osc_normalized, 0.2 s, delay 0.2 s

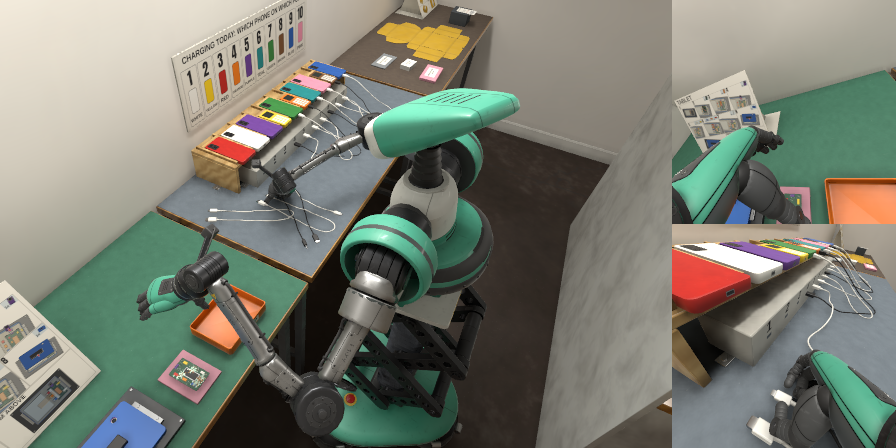R 581 -149 -2, 42 13 -90, 13 -99 -9, 10, tips 18 29 106, 18 64 107, 6 43 75, -10 40 66, -21 39 60. L 436 428 203, 7 -16 -98, -91 -42 0, 96, tips 15 12 123, 21 -106 124, 4 -106 125, -13 -107 122, -28 -104 102. Base. Camera -66 763 1014, 27 -64 -72, -89 -45 6

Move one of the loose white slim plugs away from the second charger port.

[0.001, -0.009, -0.009, -0.032, -0.010, 0.002, 0.81, 0.000, 0.000, 0.000, 0.000, 0.000, 0.000, 0.000, 0.000, 0.000, 0.000, 0.000, 0.000, 0.000, 0.000, 0.000, 0.000, 0.000, 0.000, 0.000, 0.000, 0.000, -1.00, 0.000, 0.000, 0.000, 0.000, 0.000, 0.000, 0.000, 0.000, 0.000, 0.000, 0.000, 0.000, 0.000, 0.000, 0.000, 0.000, 0.000, 0.000]
